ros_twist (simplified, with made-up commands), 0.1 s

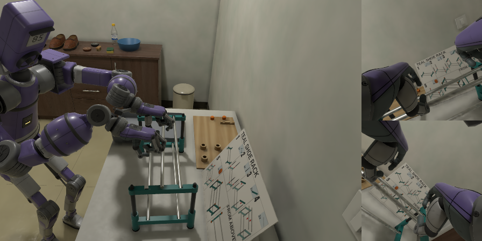R 734 -55 270, 43 -5 -90, 83 41 37, 15, tips 18 26 107, 18 68 108, 6 44 74, -10 40 66. L 702 84 263, 42 0 -91, -81 -44 -38, 14, tips 18 -26 107, 18 -66 107, 6 -44 67, -10 -42 59. Base. Camera 1036 -598 830, -30 77 -56, 92 39 4

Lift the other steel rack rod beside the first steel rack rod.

right_twist: {linear: {x: 0.063, y: 0.057, z: -0.012}, angular: {x: 0.00, y: 0.00, z: 0.00}}
right_gripper: {position: 0.015}
right_thumb: {thumb_x: 0.000, thumb_y: 0.000, thumb_z: 0.000}
right_index: {index_x: 0.000, index_y: 0.000, index_z: 0.000}
right_middle: {middle_x: 0.000, middle_y: 0.000, middle_z: 0.000}
right_ring: {ring_x: 0.000, ring_y: 0.000, ring_z: 0.000}
left_twist: {linear: {x: -0.084, y: 0.178, z: 0.105}, angular: {x: -0.09, y: -0.03, z: -0.13}}
left_gripper: {position: 0.015}
left_thumb: {thumb_x: 0.000, thumb_y: 0.000, thumb_z: 0.000}
left_index: {index_x: 0.000, index_y: 0.000, index_z: 0.000}
left_middle: {middle_x: 0.000, middle_y: 0.008, middle_z: 0.035}
left_ring: {ring_x: 0.000, ring_y: 0.015, ring_z: 0.033}
cmd_vel: {linear: {x: 0.000, y: 0.000}, angular: {z: 0.00}}
